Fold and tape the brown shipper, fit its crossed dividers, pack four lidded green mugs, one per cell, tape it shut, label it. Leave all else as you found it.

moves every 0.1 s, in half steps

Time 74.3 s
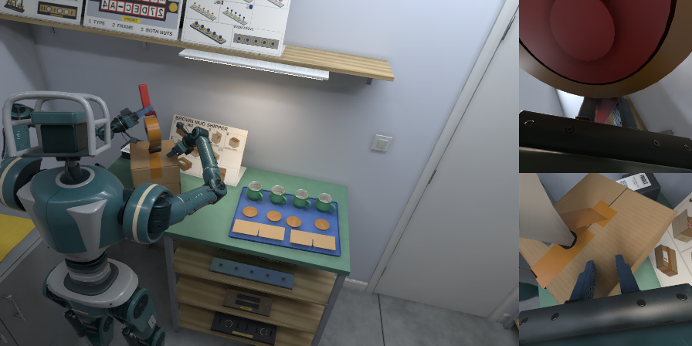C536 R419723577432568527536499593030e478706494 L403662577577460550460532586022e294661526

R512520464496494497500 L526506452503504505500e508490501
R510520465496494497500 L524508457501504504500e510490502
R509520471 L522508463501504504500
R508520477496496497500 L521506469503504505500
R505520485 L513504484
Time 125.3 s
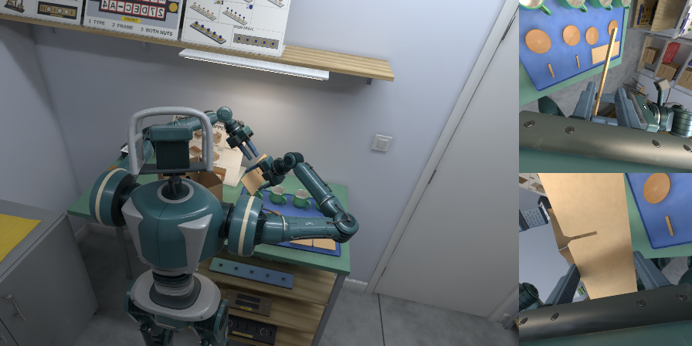C536 R516707518437571532563571468079e589690440 L516695540563570468563429468030e416672524

L513518496500498500488
L528534491
L535542484
L533536485500500500482
L518522489
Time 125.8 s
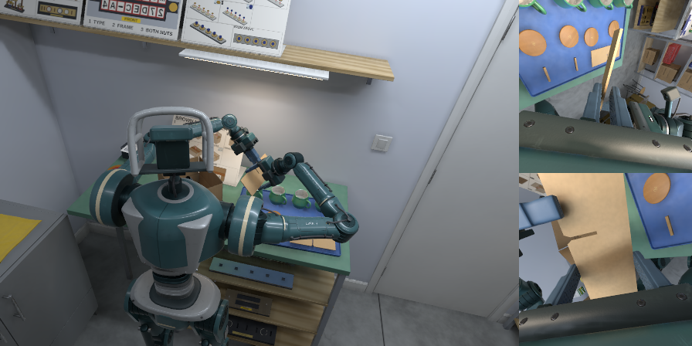C536 R516707518437571532563571468079e589690440 L522702537563570468563429469009e420676523

hold
L502500498
hold
L502500498
R498500500500500500519
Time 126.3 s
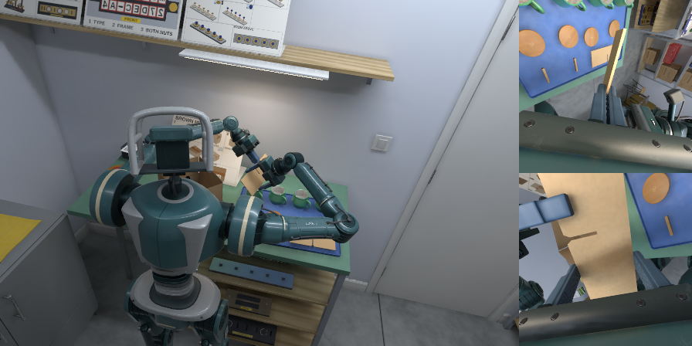C536 R516707518437571532563571468079e589690440 L523703537563571468563429469002e421676523

hold
hold
hold
R504498499500500500496
R528484491496504499500
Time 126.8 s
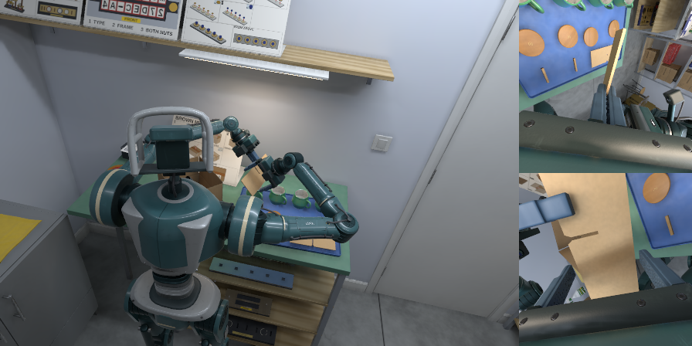C536 R516707518437571532563571468095e589690440 L523703537564570468563429469002e421676523

R558476480492512497500
R586494474485524491500 L498500500493494503500
R599522476480534488500 L496502497486486508500
R605538479476538488500 L490506496476472512500e483490503
R605546479474538487500 L489508494467462517500
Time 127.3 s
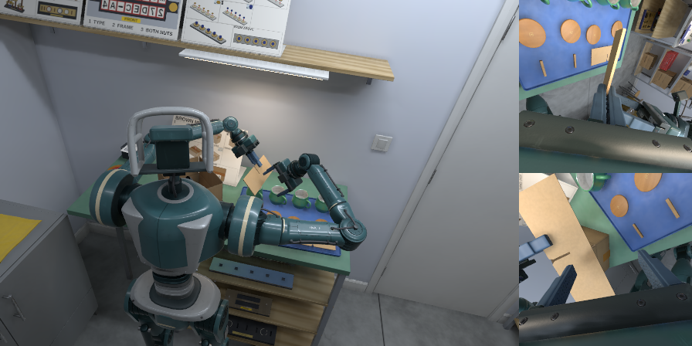C536 R538708512450580534558560445094e591685426 L522704536563571468569430483002e419675523

R603550479474538487500 L487508494462458518500
R603552481476538486500 L487508492460458520500
R599556480476538486500 L487506492460458520500
R595562480476540486500 L487508492462458520500
R591568479476540488500 L487508494462458520500
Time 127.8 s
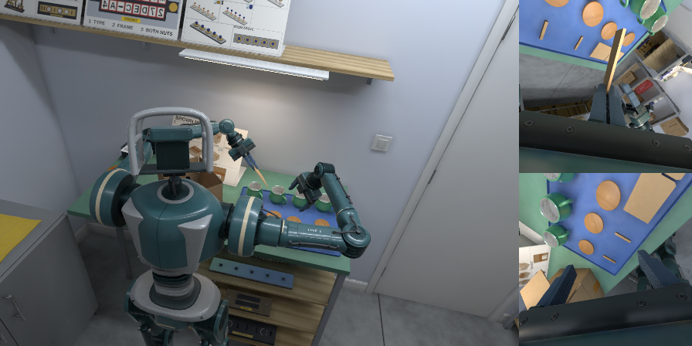C536 R565723507471591529538538416094e591683418 L519706535563571469577446535002e414674524

R587574480476538488500 L489508494460458520500e484484499
R585576480476538486500 L487508494460458520500e486486502
R582576482476538486500 L487506494462458520500e486488502
R581576479476538486500 L487508492462458520500e484484499
R581578479476538486500 L489508494462458518500e484486499
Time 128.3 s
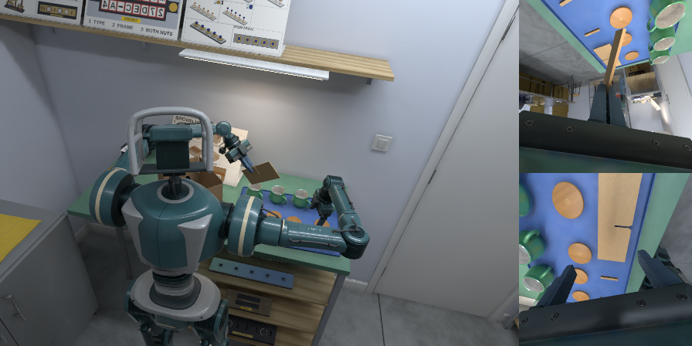C536 R587743502490599514508515401094e591685420 L516708533563571468561479576002e410670524

R583576480476538486500 L489506494467464517500
R574570480478536488500 L491504494475472514500
R547544486485524491500 L494504497486484508500
hold
R500500500
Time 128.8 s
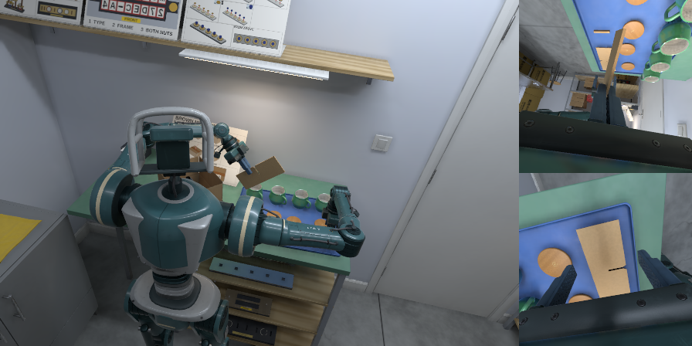C536 R602757498500600500484500401094e590690425 L514709532563571469545500589002e408668524

hold
hold
hold
R495528505500500500497
R490556509e498512514
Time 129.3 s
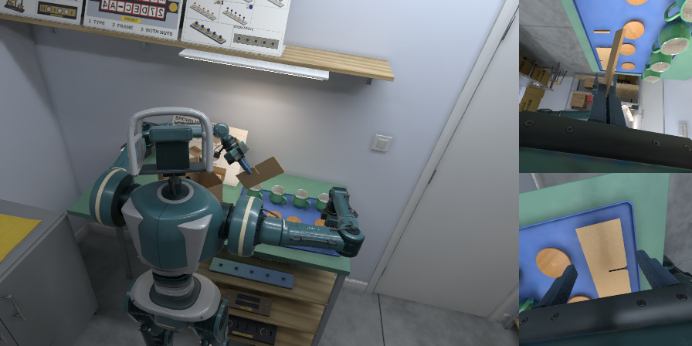C536 R601761499500600500484500401091e590691426 L514709532563571469545500589002e408668524

R491570507e497518518
R495564505e497518518
R496552501500502500500
R500532502502502500481
R500516500
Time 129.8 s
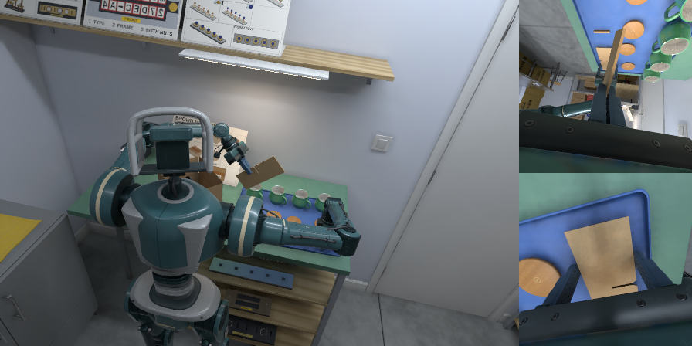C536 R600774500500600500483500401080e589695429 L514709532563571469545500589002e408668524

hold
hold
R500498500
R497468506500500500493
R496430513
R489406527
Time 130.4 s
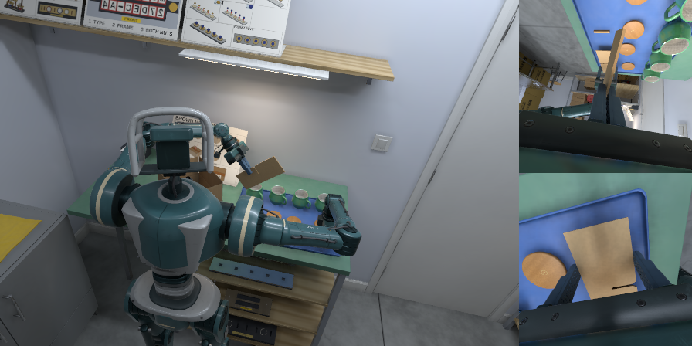C536 R600767501500600500483500401079e590693429 L514709532563571469545500589002e408668524

R483400542
R479400551
R481402552
R481402552
R481402552e492482561
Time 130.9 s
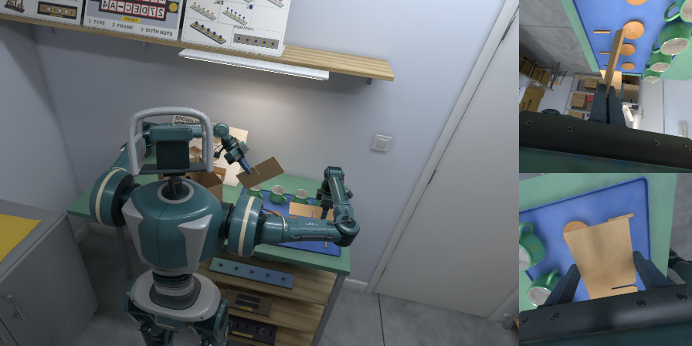C536 R595741513500600500484500401079e589691438 L514709532563571469545500589002e408668524

R481402554
R479402553 L500500500
R479404551
R479404553502496502500
R476402555512484510500
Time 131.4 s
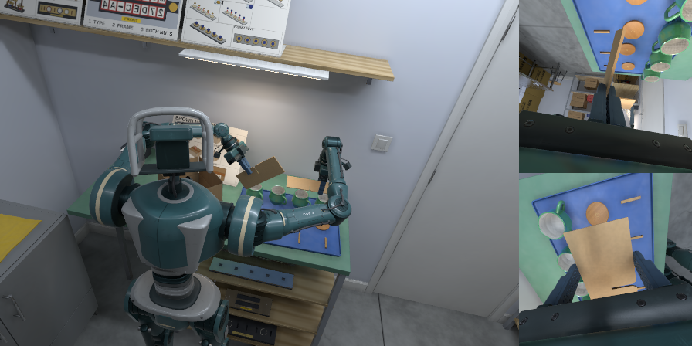C536 R589715527499600501485500401079e584684456 L514709532563571469545500589002e408668524

R474402556523474518500
R474402558529468523500
R474402558529466523500
R472402558529464519500
R468402555530462517500
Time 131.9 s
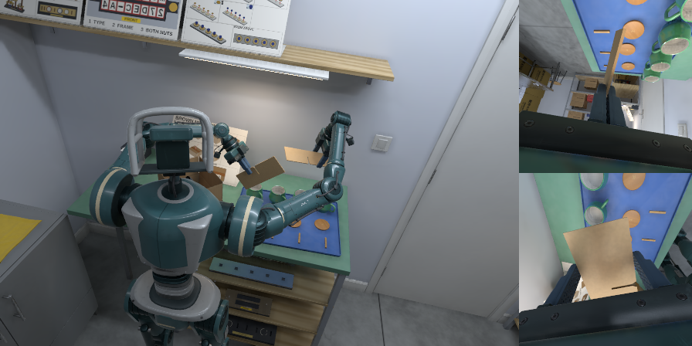C536 R582688542477595520511523403079e577674469 L514709532563571469545500589002e408668524

R451408547530462515500
R431422535528462513500e474468520
R410454515529462511500e505506495
R393482494529460511500e523544482
R388502479529460509500e528564476
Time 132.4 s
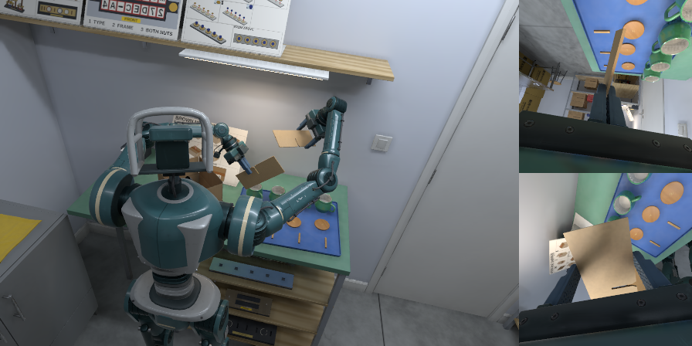C536 R562672549457584532539549422079e574671472 L514709532563571469545500589002e408668524

R387508473527460509500e522560479
R385510472527458507500e517548481
R385510472528458505500e508542489 Le500498500
R385510470528458503500
R393510472524460502500
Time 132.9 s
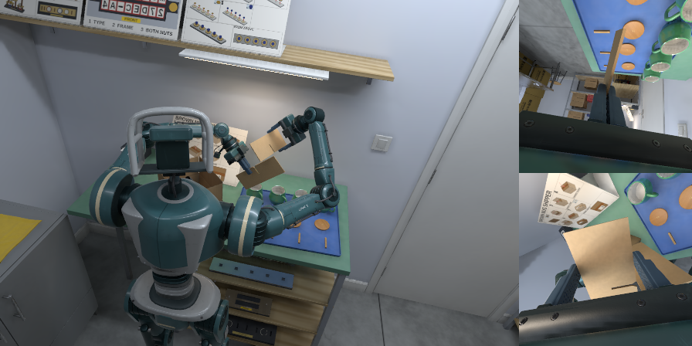C536 R532674541441574534560567457079e577684469 L514709532563571469545500589002e408668524

R432506482516474503500
hold
hold
hold
R511514496
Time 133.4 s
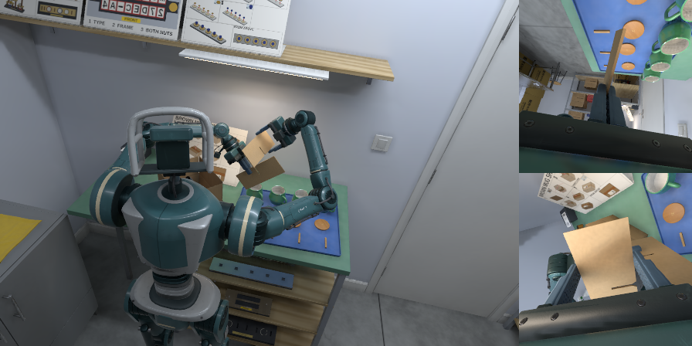C536 R524674539437571532563571469079e576686469 L514709532563571469545500589002e408668524

R522526490500502498500
R529532487
R524534488
R513544494
R502552500
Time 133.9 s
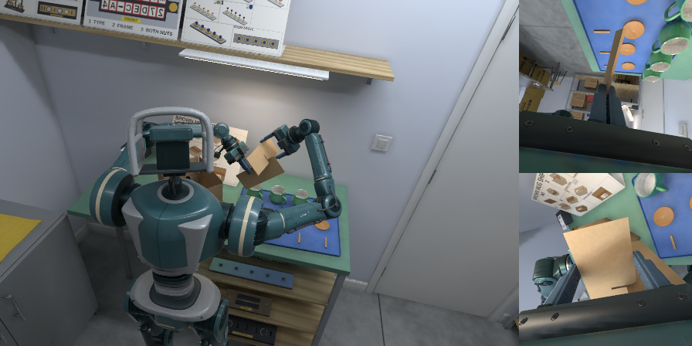C536 R529683537438571533564570468079e580691463 L514709532563571469545500589002e408668524

R485554508
R469550515
R460546520
R462542520 L500500500
R471532513
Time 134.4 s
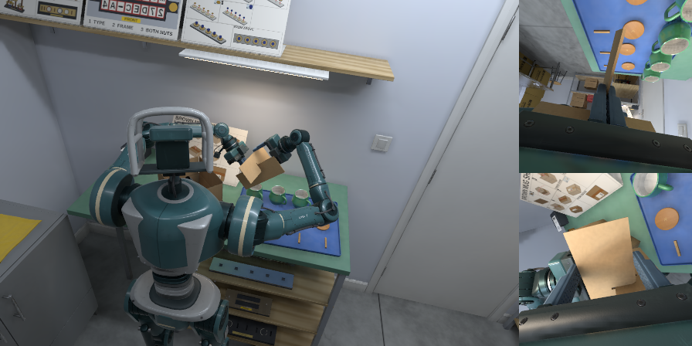C536 R522696541438571532564570468079e578697463 L514709532563571469545500589002e408668524

R483520507
R500514500
R511516496
R520520491
R522524490
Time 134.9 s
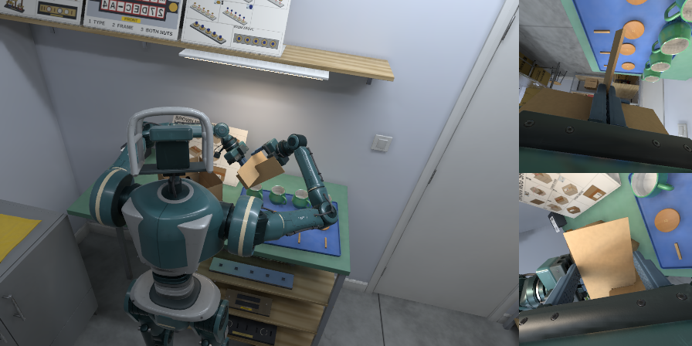C536 R522701541438571533563571468079e579700462 L514709532563571469545500589002e408668524

R525530486
R525530486
R520524489
R514518492
R507510497
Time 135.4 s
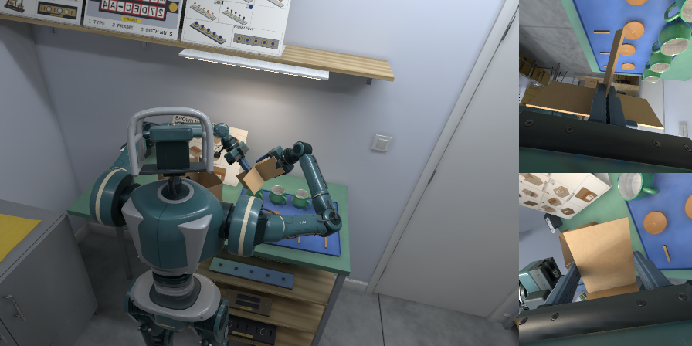C536 R527707538437571533563571468079e581702456 L514709531563571469545500589002e408668524

hold
hold
R500500500500500500500
hold
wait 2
R500502500500500500519
